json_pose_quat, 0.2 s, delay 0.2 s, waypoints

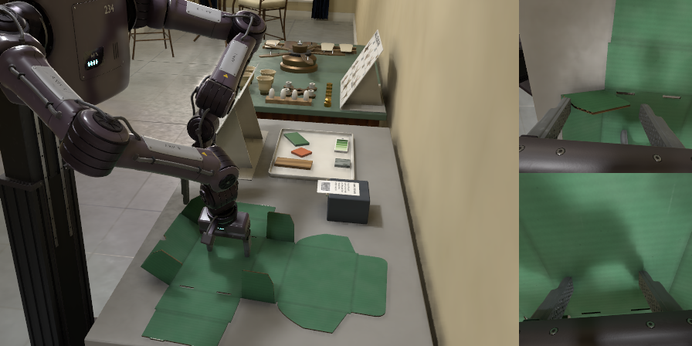R 425 28 797, -4 34 -94, -99 -14 0, 84. L 322 107 864, -1 0 -100, 99 13 -1, 88. Base. Camera 886 -995 1546, -32 84 -44, 93 36 2
{"right": {"position": [0.425, 0.028, 0.797], "rotation": [0.116, -0.743, 0.647, 0.131], "gripper": 0.084}, "left": {"position": [0.322, 0.107, 0.864], "rotation": [0.002, -0.658, -0.753, 0.004], "gripper": 0.088}, "base": [0.000, 0.000, 0.000]}

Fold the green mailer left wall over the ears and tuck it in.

{"right": {"position": [0.419, 0.026, 0.787], "rotation": [0.114, -0.743, 0.646, 0.130], "gripper": 0.086}, "left": {"position": [0.377, 0.115, 0.873], "rotation": [0.000, -0.657, -0.754, 0.003], "gripper": 0.086}, "base": [0.000, 0.000, -0.001]}
